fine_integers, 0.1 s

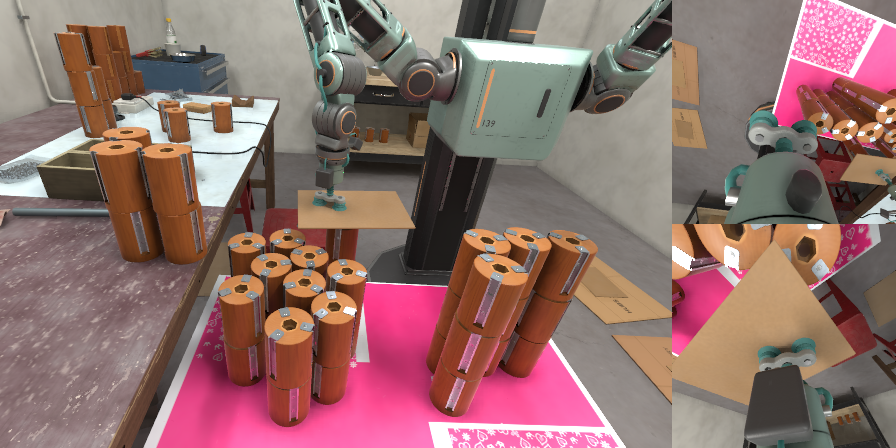R 310 -456 252, 0 1 -100, -40 -91 -1, 0. L 586 72 468, 0 0 -100, 0 -100 0, 40. Camera 998 -495 611, -86 7 -51, 4 100 7
30994,-45552,25244,-30634,6477,61,0,58552,7197,46768,-31412,17,-8,4000

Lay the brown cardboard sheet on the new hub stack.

30529,-46603,23744,-30643,6696,82,0,58598,7248,46729,-31412,17,-5,4000
